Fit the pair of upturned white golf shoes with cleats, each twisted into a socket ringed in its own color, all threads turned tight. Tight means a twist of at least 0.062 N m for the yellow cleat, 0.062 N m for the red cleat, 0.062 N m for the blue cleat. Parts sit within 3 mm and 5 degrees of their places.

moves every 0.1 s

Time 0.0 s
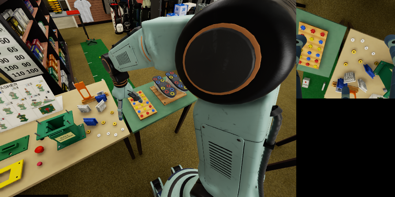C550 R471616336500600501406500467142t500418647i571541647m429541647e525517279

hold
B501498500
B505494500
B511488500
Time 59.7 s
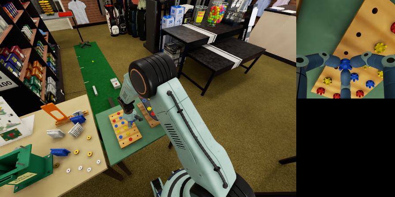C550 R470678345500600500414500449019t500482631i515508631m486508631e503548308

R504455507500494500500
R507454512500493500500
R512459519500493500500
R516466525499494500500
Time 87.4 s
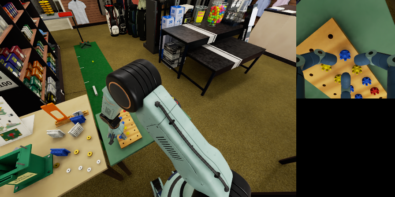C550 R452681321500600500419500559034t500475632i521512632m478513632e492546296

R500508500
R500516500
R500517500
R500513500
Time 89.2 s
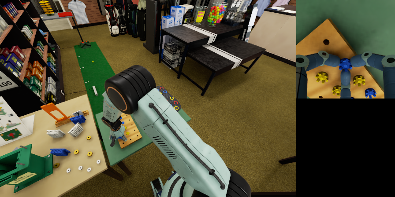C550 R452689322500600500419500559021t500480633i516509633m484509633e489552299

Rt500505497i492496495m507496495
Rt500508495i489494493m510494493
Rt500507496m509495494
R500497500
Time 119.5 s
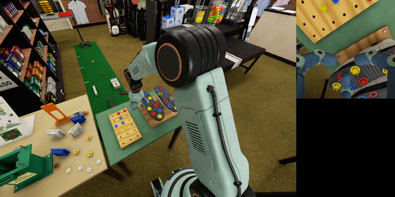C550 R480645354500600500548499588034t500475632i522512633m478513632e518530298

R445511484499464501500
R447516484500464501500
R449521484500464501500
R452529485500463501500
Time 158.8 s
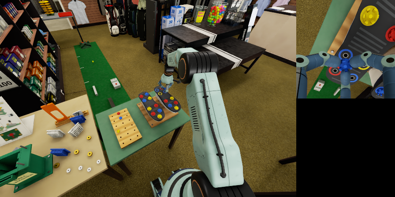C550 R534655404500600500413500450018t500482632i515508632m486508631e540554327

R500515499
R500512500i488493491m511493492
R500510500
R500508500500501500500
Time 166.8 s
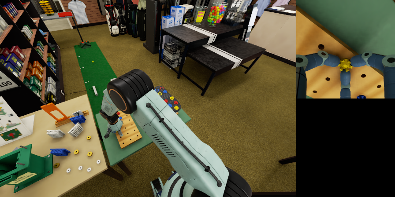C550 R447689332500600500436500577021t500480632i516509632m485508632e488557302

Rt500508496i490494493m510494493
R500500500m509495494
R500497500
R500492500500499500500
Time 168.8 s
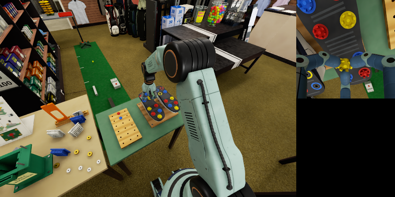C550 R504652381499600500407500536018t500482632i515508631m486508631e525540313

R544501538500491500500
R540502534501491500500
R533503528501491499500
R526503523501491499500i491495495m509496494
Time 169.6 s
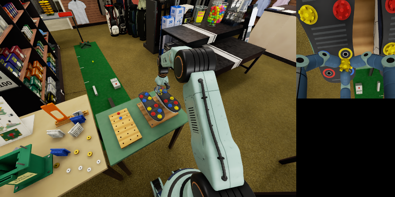C550 R524653399500600500401500514018t500482632i515508631m486508631e535550323

R500500500501500500500
hold
hold
hold
hold
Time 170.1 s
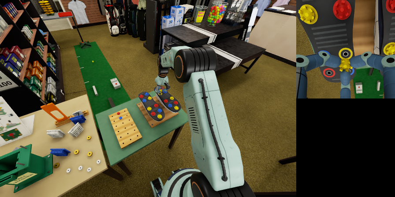C550 R524653399500600500401500514018t500482632i515508631m486508631e536550323

R499508500t500508495i489494493m511495493
R499515499m512495493
R500516499m512495492
R500512500
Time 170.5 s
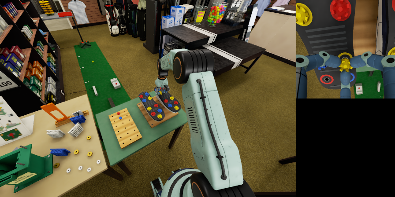C550 R524658398500600500401500514018t500482631i515509631m486508631e535552324

R500510500
R500508500500501500500
R500504500500507500500
R500501500500516500500
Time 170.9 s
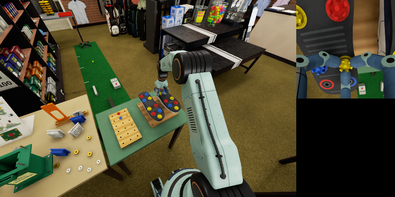C550 R524661398500600500402500521018t500482631i515509631m486508631e535553325

R500497500501527498500
R499493500502536497500
R499493500503545497500
R499494499504552497500
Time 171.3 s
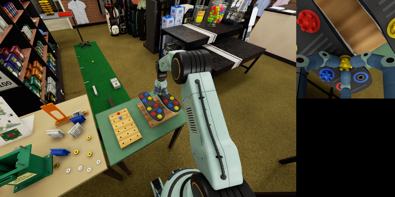C550 R524660398504600502431501572018t500482632i515508632m486509632e534552324

R499495500504555498500
R499495500504554500500i488494491
R499495500504555501500
R499495500504555501500
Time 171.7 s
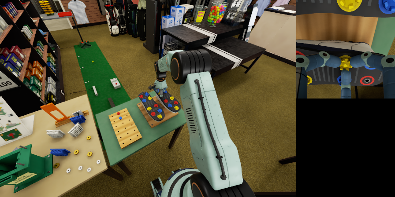C550 R524660398506600503506497600018t500482632i515508632m486509632e533552324

R499495500504554501500
R498496500504555502500m512493491
R498496500504555502500
R499496501504555501500
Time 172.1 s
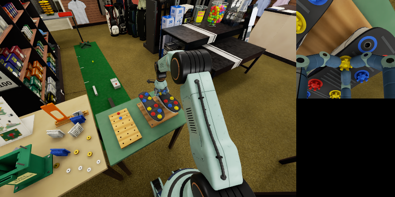C550 R524661398506600503578493563018t500482632i514509632m486509632e533552324

R499496501504556501500
R499496501504554502500
R499496501504555502500
R499496501503555501500
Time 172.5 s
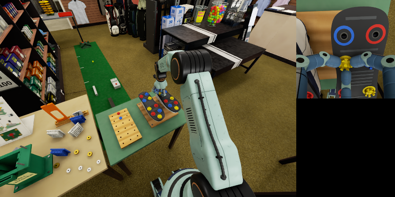C550 R524661398506600503599495485018t500482632i515508632m486509632e533552324

R499496501503555501500
R499496501504551501500
R499496501503532501500i486497491m510489490
hold
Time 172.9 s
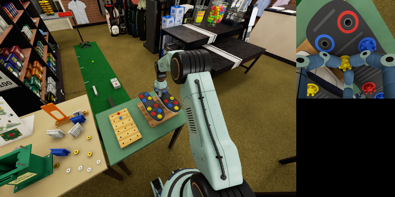C550 R524660398506600503574498432018t500483631i516506632m488513633e533552324

hold
Rt500507496i486500492m509486490
Rt500505497i489500494m509492493
R499495501498500503500t500502499i496500498m503496498
R498491501497498506500t500499500i501500500m499501500
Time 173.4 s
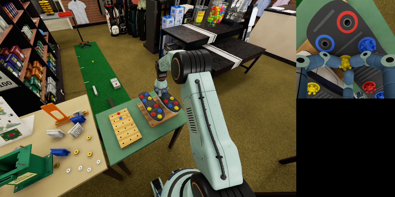C550 R524659398503600501574499432018t500483631i515507632m488513633e534552325

R493485499497489505500t500496500i503500500m497502500
R486481496499477502500t500493501i505501500m495503500
R475480491500465501500t500494501i506504501m492502500
R464480487500458500500t500496501i504505501m493499500
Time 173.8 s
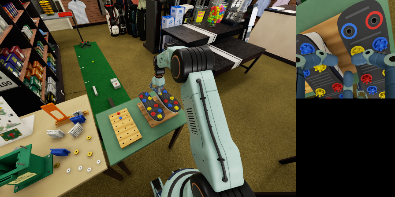C550 R518653396500600500591500459028t500477632i519508632m484515633e533549322

R454483484500455500500m495498500
R448488482500454500500
R447492482500454500500m499499500
R446495482499455500500i500501500
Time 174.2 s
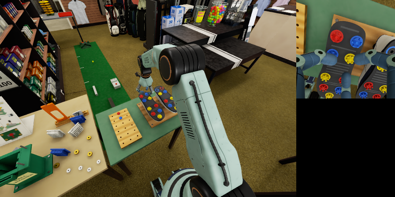C550 R496647389501600501596499527033t500475632i521512633m479513633e523545317

R446498482499455501500
R445502481499454501500
R446505481500455501500
R447508482500455501500
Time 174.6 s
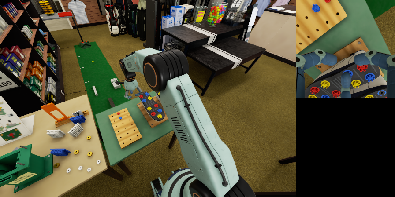C550 R470648380500600500551500586033t500475633i521512633m479513633e512548314

R448513482500455501500
R449519482500455501500
R453527483500454501500
R459535486500454500500
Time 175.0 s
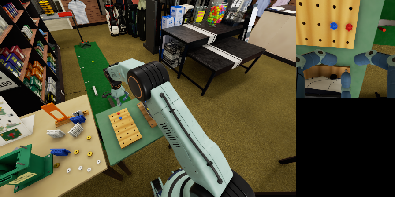C550 R451655373500600500493500600033t500475633i521512633m479513633e500556312

R469543490500454500500
R479547493500454501500
R490541497500455501500
R496533498500457501500
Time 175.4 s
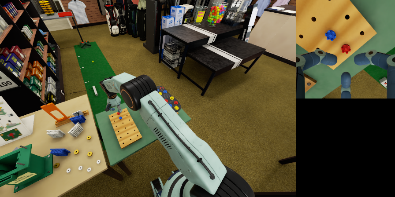C550 R441676370501600500425500566033t500475633i521512633m479513633e492571314

R499523499500465501500
R500514500500474501500
R500506500500485500500
hold
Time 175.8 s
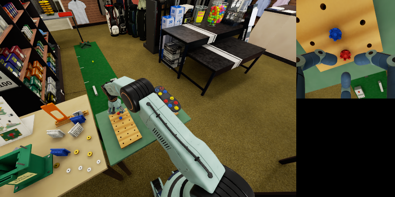C550 R440681370500600500408500539033t500475633i521512633m479513633e491575315

R500500500
hold
R500501500
R499508500
R499516500
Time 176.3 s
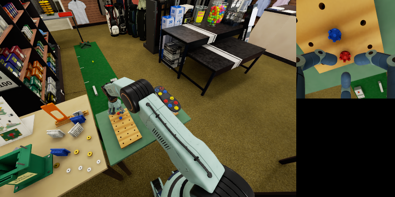C550 R440684370500600500408500539033t500475633i521512633m479513633e490576315

R500517500
R500514501
R500509501
R500506500
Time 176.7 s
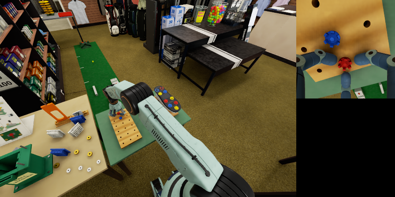C550 R440689370500600500408500539033t500475633i521512633m479513633e490581316

R500503500
hold
hold
Rt500505500i496498500m504497500
hold
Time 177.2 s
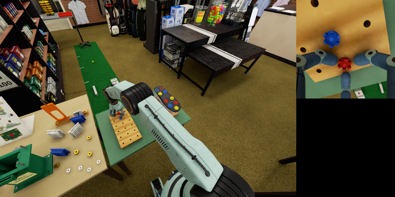C550 R440689370500600500408500539029t500478632i520511632m480512632e490581316

Ri496498500
Rt500503500i496498500m504498500
Rt500503500i496498500
Rt500498500i500500501m504498500
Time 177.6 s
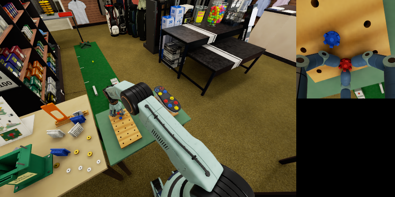C550 R440689370500600500408500539021t500481632i516510632m484509632e490581316

Rm504498500
R500501500t500499500i500499500m500499500
Rt500505498i495497497m503498497
Rt500508497i491495495m507496495
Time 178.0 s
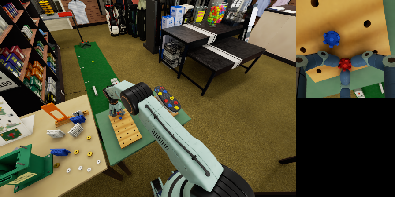C550 R440689370500600500408500539021t500480632i516509632m486508632e490581316

Rt500509496i489494493m510495493
Rt500507496i490494494
R500498500
R500495500
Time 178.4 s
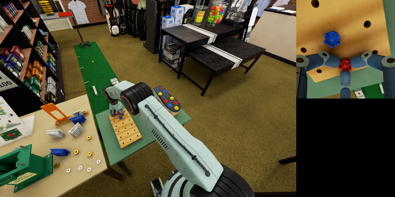C550 R440689370500600500408500539018t500482632i515509631m486508631e490581316

R500488500500498500500
R501479500500494500500
R503469502500491500500
R506460504500491500500
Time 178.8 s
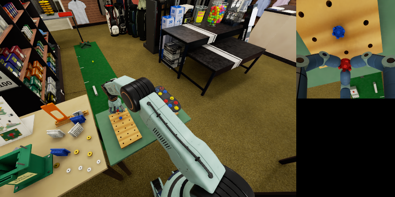C550 R441678371500600501405500530018t500482632i515509631m486508631e491574315

R515456508499491500500
R526452514499490500500
R537457519500490500500
R545465523500491500500
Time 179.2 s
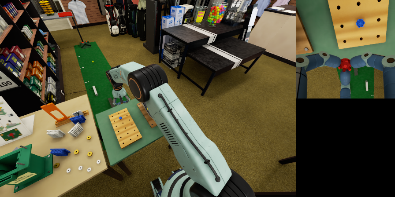C550 R454659377500600501401500516018t500482632i515509631m486508631e500560315

R550475525499491500500
R552482527500491500500
R555487529500491499500
R556491529500491499500
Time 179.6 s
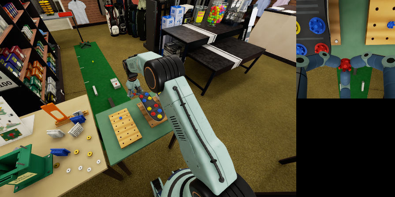C550 R477652389500600500400500502018t500482632i515509631m486508631e512554318

R555494528500490500500
R555496529500490500500
R556498529500491500500
R557500529500491500500
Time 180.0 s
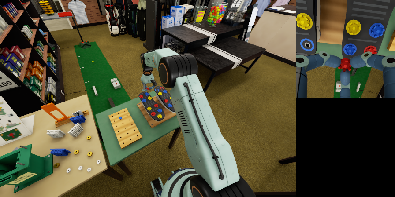C550 R502650402499600500401499488018t500482632i515509631m486508631e524555324

R554502527500491499500
R550504525501491499500
R543505522501491500500m510496494
R535506518500490500500
